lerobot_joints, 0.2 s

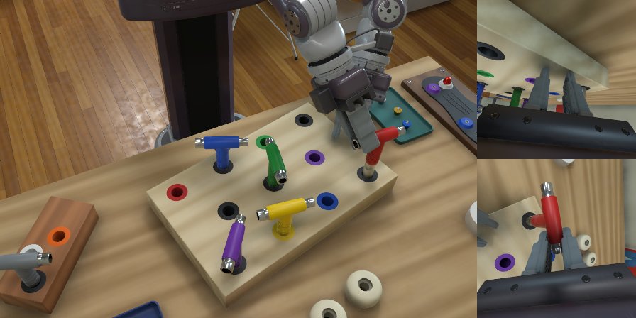R joints -23 56 2 58 6 27 101, 681 90 143, 54 29 -79, 81 5 58, 21. L joints 3 26 43 72 71 28 -107, 593 119 63, 46 -42 -78, 68 74 0, 24. Torso joints 697. Camera 1090 -256 690, -61 20 -76, 32 95 -1
{"right_j1.pos": -23.4, "right_j2.pos": 55.7, "right_j3.pos": 1.6, "right_j4.pos": 58.3, "right_j5.pos": 5.9, "right_j6.pos": 26.6, "right_j7.pos": 100.9, "right_grip.pos": 22, "left_j1.pos": 3.0, "left_j2.pos": 26.3, "left_j3.pos": 42.7, "left_j4.pos": 71.6, "left_j5.pos": 70.5, "left_j6.pos": 27.9, "left_j7.pos": -106.9, "left_grip.pos": 26, "t1.pos": 696.8}

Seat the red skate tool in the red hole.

{"right_j1.pos": -23.1, "right_j2.pos": 53.5, "right_j3.pos": -0.4, "right_j4.pos": 57.1, "right_j5.pos": 5.4, "right_j6.pos": 32.1, "right_j7.pos": 101.4, "right_grip.pos": 12, "left_j1.pos": 2.9, "left_j2.pos": 26.7, "left_j3.pos": 42.8, "left_j4.pos": 71.4, "left_j5.pos": 70.5, "left_j6.pos": 27.6, "left_j7.pos": -106.9, "left_grip.pos": 26, "t1.pos": 696.5}
